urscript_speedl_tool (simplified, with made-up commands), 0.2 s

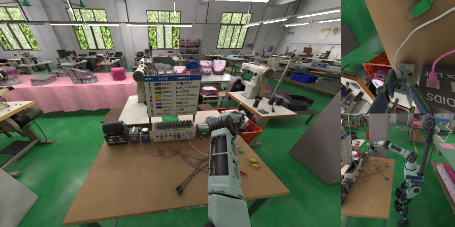R 554 647 738, 41 82 41, -87 48 -10, 17. Base. Head -6 32. Camera 722, 0 53 85, 100 0 0

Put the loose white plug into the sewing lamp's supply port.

speedl(in_tool([0.000, 0.000, 0.000, 0.00, 0.00, 0.00]), a=5)
rq_move(204)
set_base([-0.002, 0.001, 0.00])
set_head([0.00, 0.00])
